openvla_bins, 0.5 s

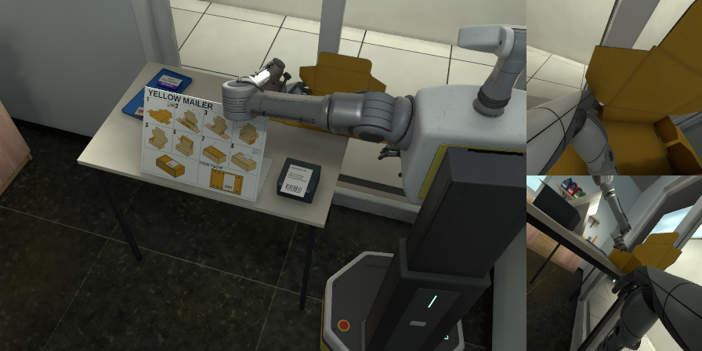R 466 -37 1742, -42 27 86, -70 -71 -12, 83, tips 10 -2 134, 24 98 135, 7 96 135, -10 95 131. L 196 -265 1778, 78 60 18, -27 58 -77, 104, tips 6 40 114, 25 -143 112, 6 -114 136, -12 -143 108. Base. Camera 2090, -1 -61 -79

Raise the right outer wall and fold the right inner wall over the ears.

121 60 92 131 115 120 127 130 141 128 128 119 128 128 120 128 128 120 128 128 128 128 128 128 128 255 128 128 128 128 128 128 127 127 128 128 128 128 128 128 128
